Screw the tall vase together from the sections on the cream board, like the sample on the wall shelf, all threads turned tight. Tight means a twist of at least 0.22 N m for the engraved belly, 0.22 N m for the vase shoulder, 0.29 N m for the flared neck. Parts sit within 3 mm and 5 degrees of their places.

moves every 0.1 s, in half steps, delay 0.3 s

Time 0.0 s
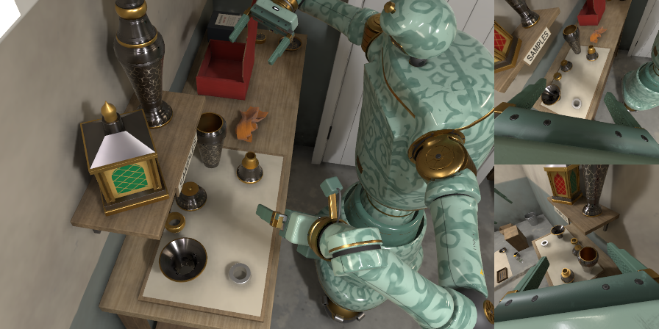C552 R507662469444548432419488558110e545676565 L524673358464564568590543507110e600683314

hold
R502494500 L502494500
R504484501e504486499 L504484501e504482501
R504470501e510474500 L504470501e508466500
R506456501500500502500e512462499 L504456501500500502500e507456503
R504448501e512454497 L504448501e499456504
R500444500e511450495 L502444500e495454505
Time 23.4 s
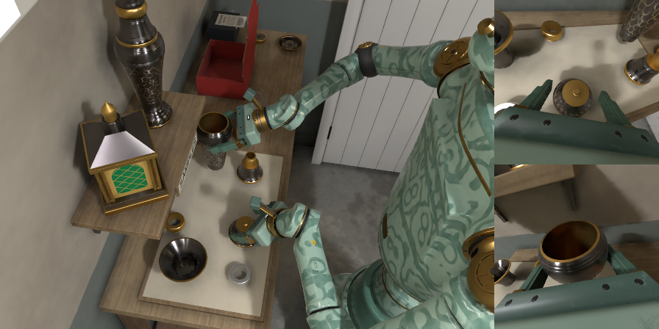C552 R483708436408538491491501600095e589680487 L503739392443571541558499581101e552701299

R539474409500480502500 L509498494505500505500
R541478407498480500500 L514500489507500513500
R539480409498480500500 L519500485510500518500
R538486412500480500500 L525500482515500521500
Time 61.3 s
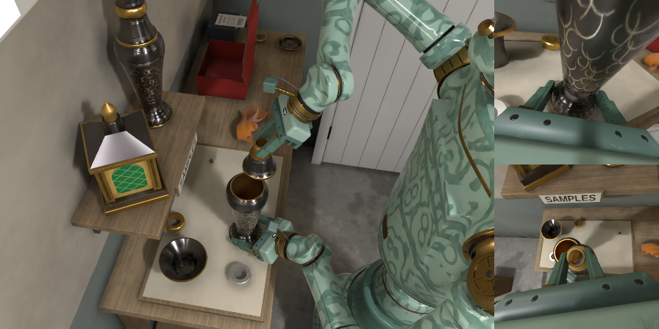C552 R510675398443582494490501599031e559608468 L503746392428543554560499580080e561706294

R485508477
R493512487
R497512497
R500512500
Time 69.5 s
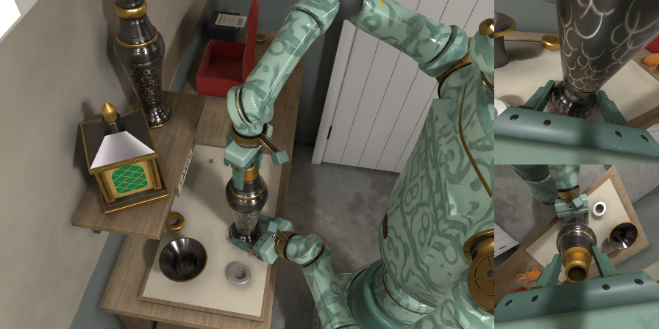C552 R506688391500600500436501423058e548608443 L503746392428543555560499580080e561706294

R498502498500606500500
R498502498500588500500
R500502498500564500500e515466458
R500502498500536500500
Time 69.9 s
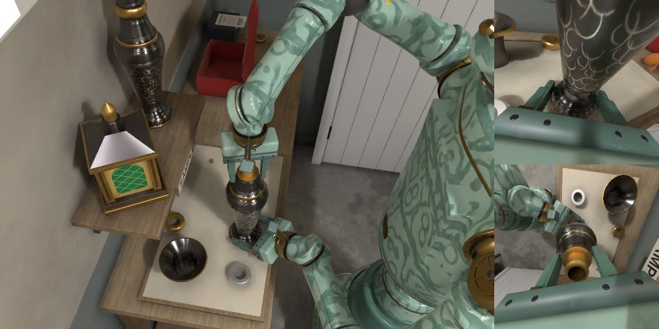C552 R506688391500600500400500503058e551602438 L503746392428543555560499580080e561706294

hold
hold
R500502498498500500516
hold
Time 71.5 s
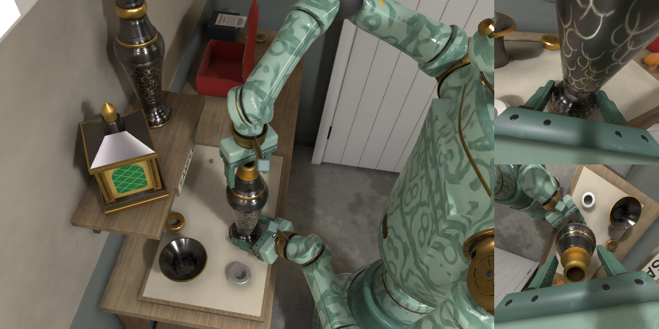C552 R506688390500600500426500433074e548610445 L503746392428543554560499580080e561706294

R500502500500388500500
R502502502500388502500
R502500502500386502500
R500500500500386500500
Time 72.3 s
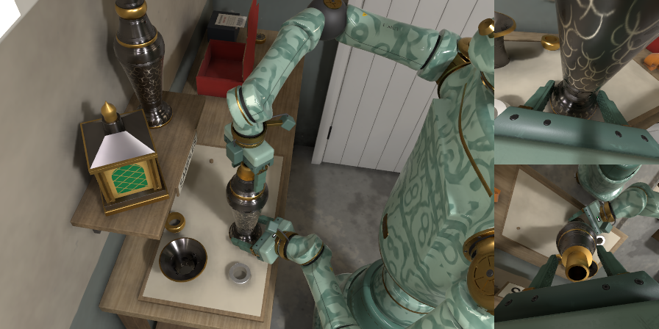C552 R505688390500600499566499425074e545625451 L503746392428543554560499580080e561706294

R502500500500386502500
R500502500500386500500
R500500502500388500500
R500500500500388500500
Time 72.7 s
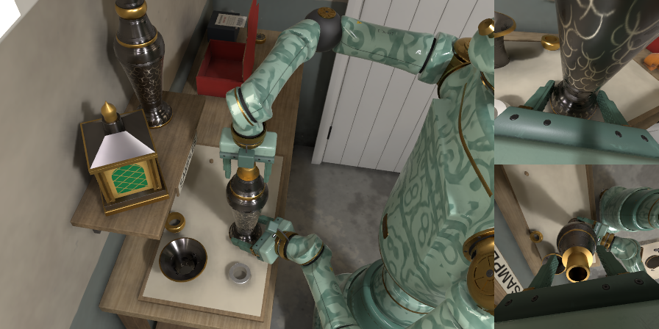C552 R505688390501600500600499499074e545633451 L503746392428543554560499580080e561706294

R502500500500386502500
R502502500500386500500
R502500500500386500500
R500500500498386500500
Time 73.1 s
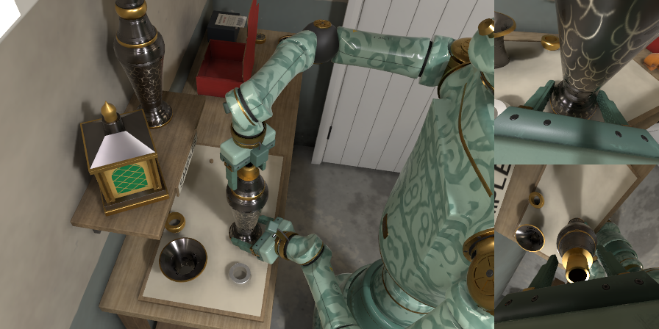C552 R505688390500600500560500580074e544642451 L503746392428543554560499580080e561706294

R500500500498388500500
R500500502500388500500
R502500500500386500500
R502500500500386500500
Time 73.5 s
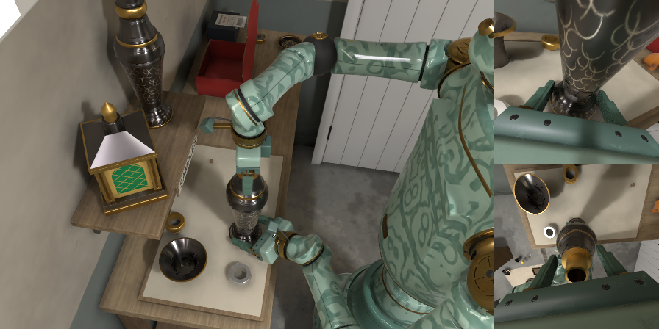C552 R505688390500600499491501600074e544648450 L503746392428543555560499580080e561706294

R500502500500390500500e503516495
R500500500498396500500
R500500500498412500500
R502500500500446500500
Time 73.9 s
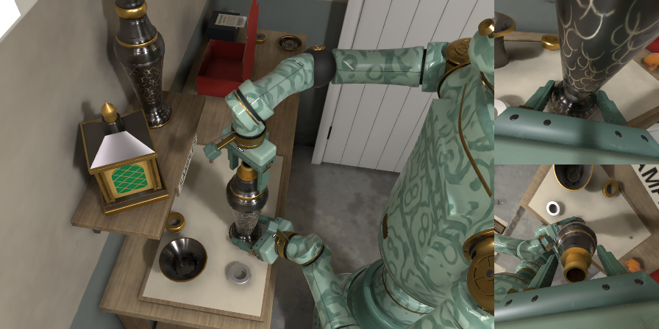C552 R506688390501600500415501552074e545655447 L503746392428543555560499580080e561706294

hold
R500498500500498500500
R500500502500500500475
hold
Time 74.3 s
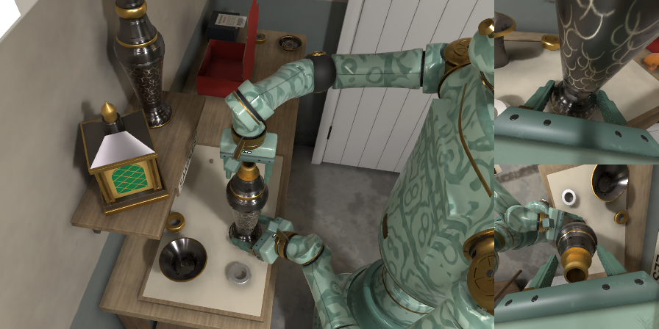C552 R506688390501600500401501513074e545657446 L503746392428543555560499580080e561706294

hold
R500500500
R500500500500506500500
R500500500500536500500
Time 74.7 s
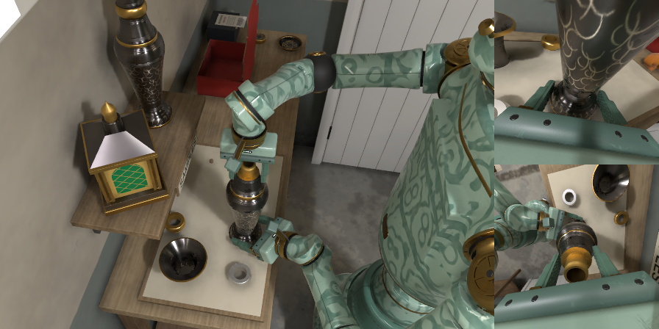C552 R506688390501600500401501513059e545657446 L503746392428543555560499580080e561706294

R500500500500572500500
R500500500500596500500
R498500500500608500500
R498500500502612500500
R498500500502612500500
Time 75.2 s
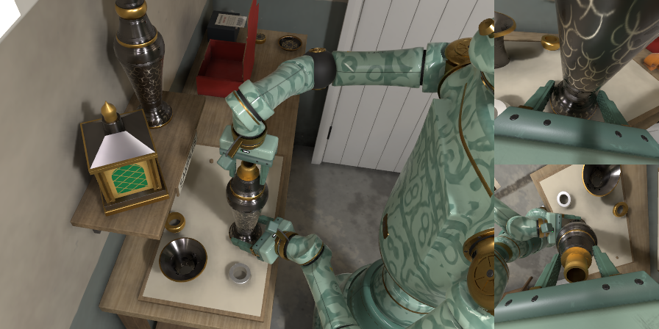C552 R506688390500600500411501546059e545653448 L503746392428543555560499580080e561706294

R498500500500614502500e497468507
R498500500500614502500
R500502500500614500500
R500502500500612500500
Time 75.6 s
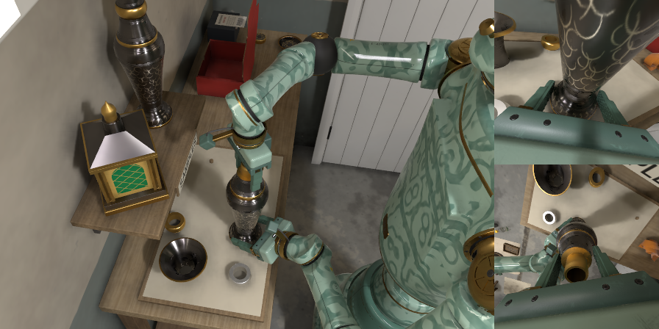C552 R506688390501600500473500596058e544645450 L503746392428543554560499580080e561706294

R500502500500614500500
R500502500500614498500
R500502500500612498500
R498502498500612498500
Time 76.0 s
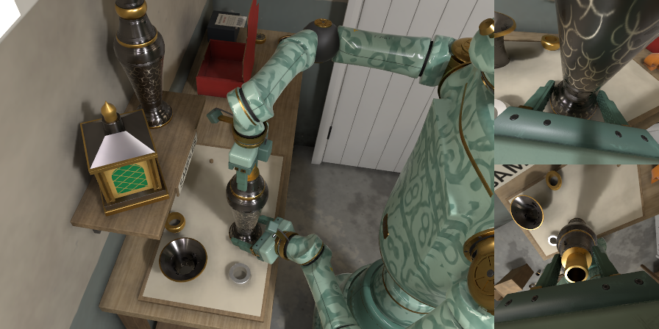C552 R506688390500600500554501584058e544637452 L503746392428543554560499580080e561706294

R498502498502614500500
R498502498502616500500
R500502498500612500500
R500502498498612500500
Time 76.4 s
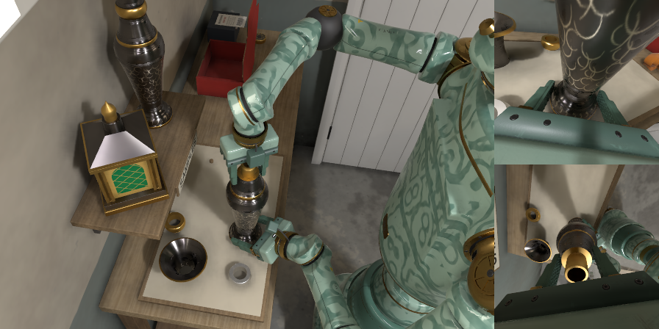C552 R506688390500600499599500517057e545629451 L503746392428543555560499580080e561706294

R500502498500614500500
R498500498500614498500
R498500498500612498500
R498500498498614500500
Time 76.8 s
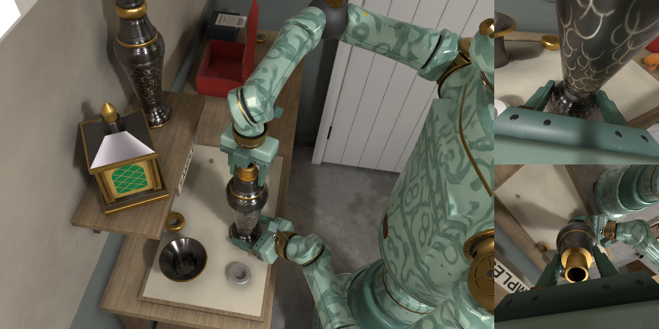C552 R506688391500600500585500447057e546623450 L503746392428543555560499580080e561706294

R500500498500612500500
R500500498500612500500
R498500498500612500500
R498500498500612500500e505480487
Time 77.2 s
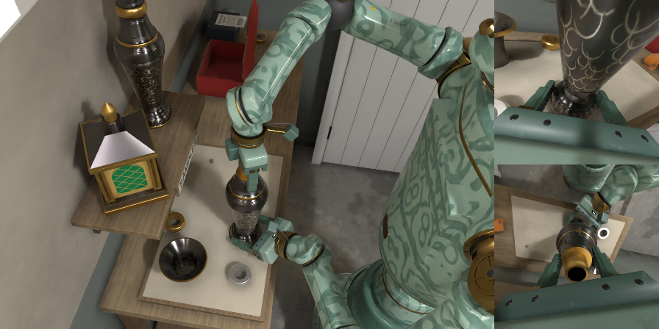C552 R506688391500600500507500400057e547613446 L503746392428543555560499580080e561706294

R498500498500614500500e503492495
R500500498500614500500
R500502498500614500500
R500502498500612500500
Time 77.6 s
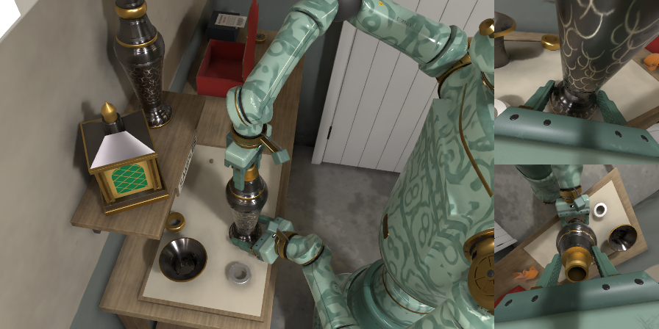C552 R506688391501600500439500421057e548609444 L503746392428543555560499580080e561706294

R500500498500604500500
R499502496500588500500e519454447
R499500496500554500500e517460449
hold
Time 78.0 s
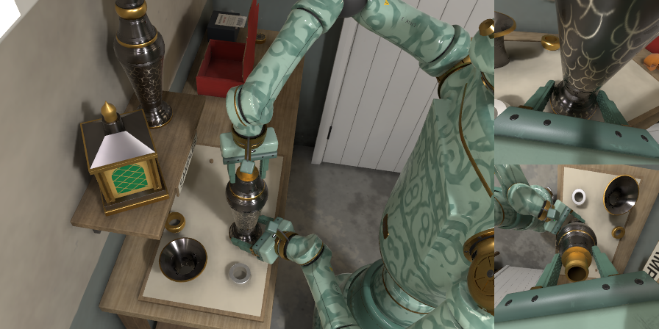C552 R506688391501600500400501501057e550602438 L503746392428543555560499580080e561706294

hold
hold
R500502498500498502517
hold
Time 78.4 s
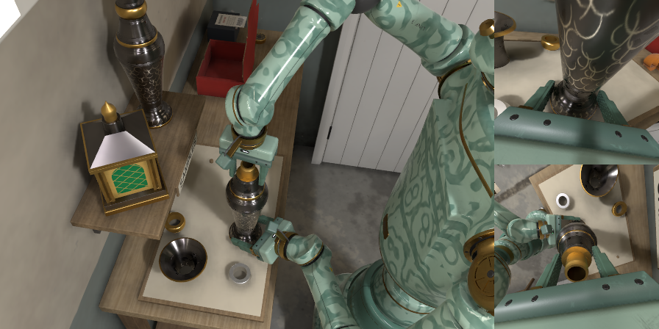C552 R506688391501600500406501534057e553597432 L503746392428543555560498580080e561706294

hold
hold
R502498500500496500500
R502498500500476500500e494512518
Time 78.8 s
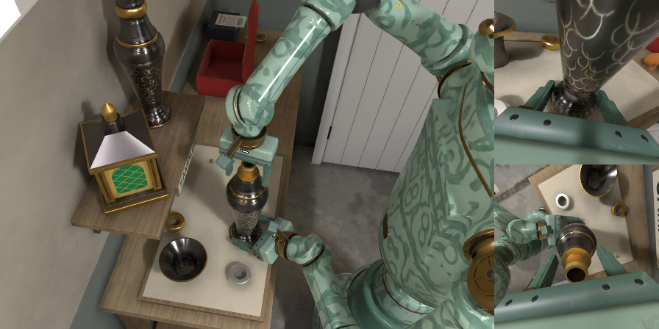C552 R505688391500600500406500534074e553597432 L503746392428543555560499580080e561706294

R500500500500452500500
R500500502500424500500e483538545
R500500502500402500500
R500500502500390500500
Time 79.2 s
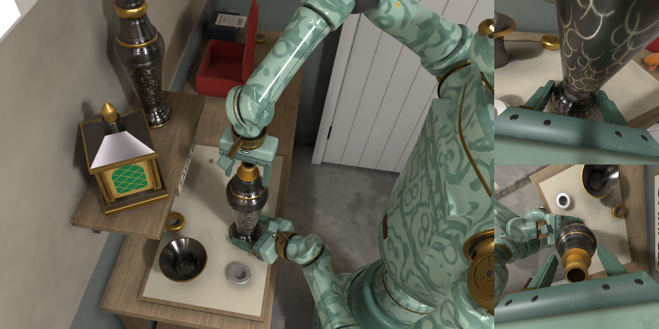C552 R506688390500600500402500522074e552599435 L503746392428543555560499580080e561706294

R500502500500386500500
R500500500500388500500
R500500502500388500500
R502500502500388500500
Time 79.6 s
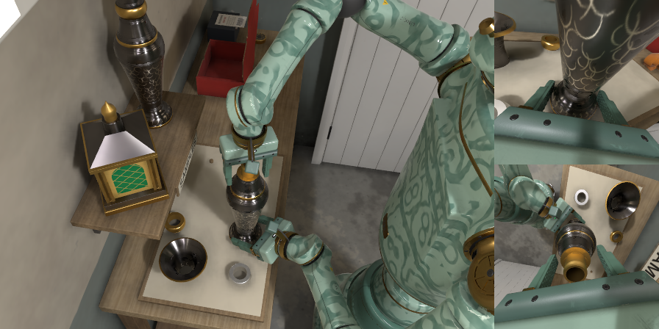C552 R506688390500600500408500462074e549606442 L503746392428543555560499580080e561706294

R502502500500388500500
R500500500500388500500
R500500500500390502500
R502500500500388500500
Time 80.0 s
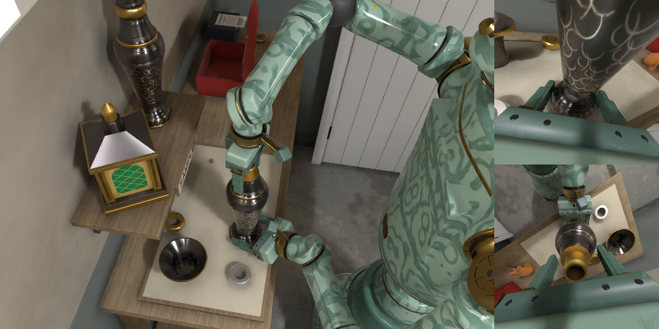C552 R506688390500600500476500403074e546617448 L503746392428543555560499580080e561706294

R502500502500388500500
R500500502500388500500
R500502500500388502500
R500502500500388502500
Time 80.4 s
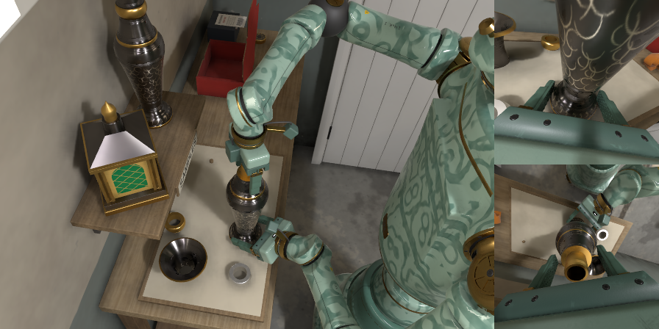C552 R506688390501600500554499416074e545625451 L503746392428543555560499580080e561706294

R500500500500388500500
R502500500500388500500
R502500500500388500500
R500500500500388500500
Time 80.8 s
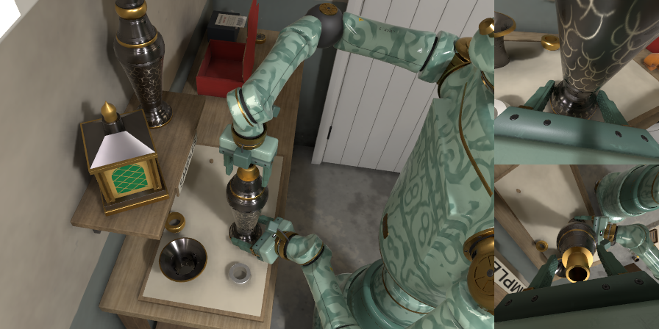C552 R505688390500600500599500483074e545633452 L503746392428543555560499580080e561706294

R500500500500388500500
R502502500500388502500
R502502500500388502500
R500500500500388500500
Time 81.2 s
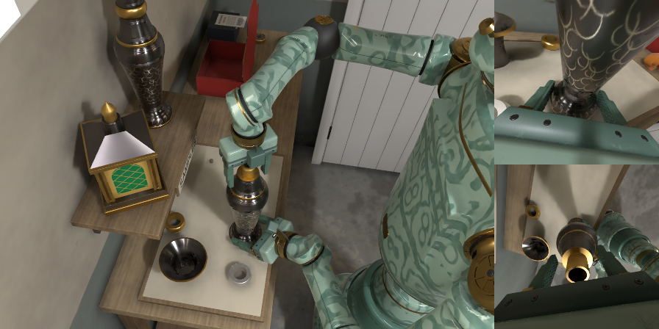C552 R505688390501600500579500561074e544641451 L503746392428543555560499580080e561706294

R500500502500388500500
R502500502500388500500
R502500500498388500500
R500500500498386500500
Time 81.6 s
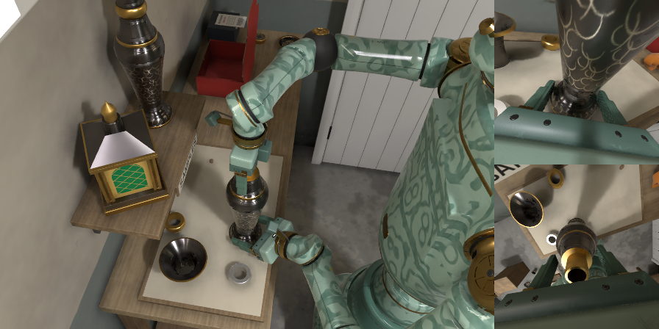C552 R505688390501600500509500600074e545648450 L503746392428543555560499580080e561706294

R500500500500388500500
R500500500500388500500e500514492
R500500500500392500500
R500500500500410500500
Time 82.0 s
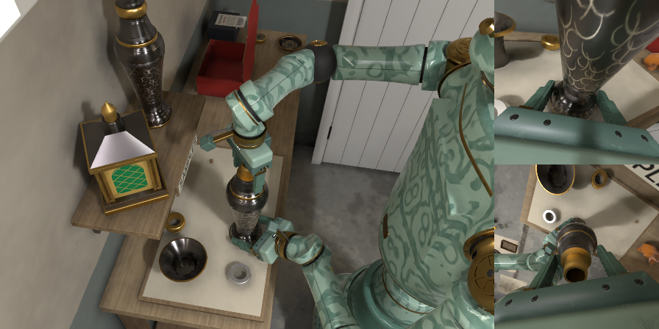C552 R505688391500600499433501574074e545654447 L503746392428543555560499580080e561706294

R502500500500436500500
R502500500500466500500
hold
R500500500500498500500
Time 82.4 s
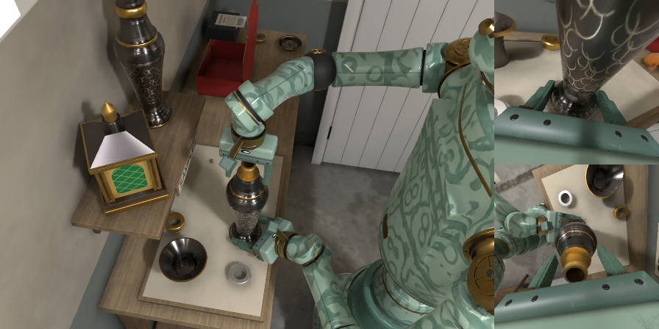C552 R505688390500600500402500518074e545657446 L503746392428543555560499580080e561706294

R500500500500500500475
hold
hold
hold
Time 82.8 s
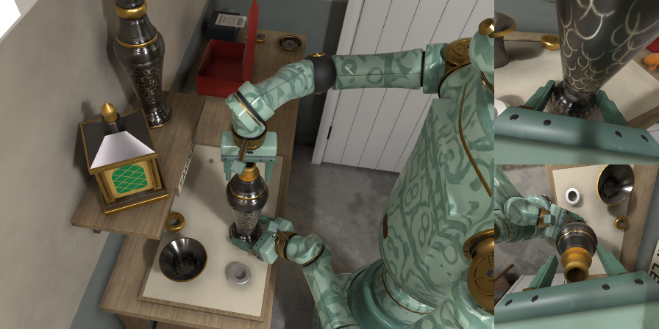C552 R506688390500600500400500502074e545658445 L503746392428543555560499580080e561706294

R500502502500506500500
R500502502500536500500
R500502502500568500500
R500500500500594500500
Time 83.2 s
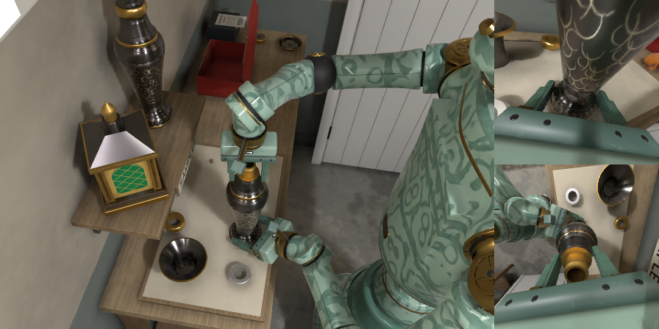C552 R506688390500600500400500502059e545658445 L503746392428543555560499580080e561706294

R498500500500608500500
R498502500500612500500
R498502500502612500500e498470511
R498502500502614500500
